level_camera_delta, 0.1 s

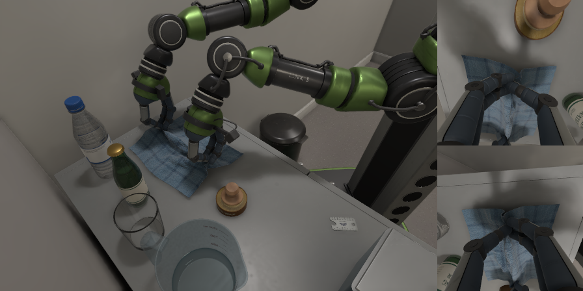R -177 471 534, -1 100 -1, 69 1 72, 0, tips 0 -5 145, 12 4 146, -12 3 146. L -49 471 410, -1 100 -1, -70 -1 -72, 0, tips 0 0 139, 12 -2 143, -12 -4 143. Camera 517, -3 72 69, 100 4 0

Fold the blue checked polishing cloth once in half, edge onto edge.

R498491497t500528481i500478487m500477486 L498491497499500501500t500485491i500513493m500514493
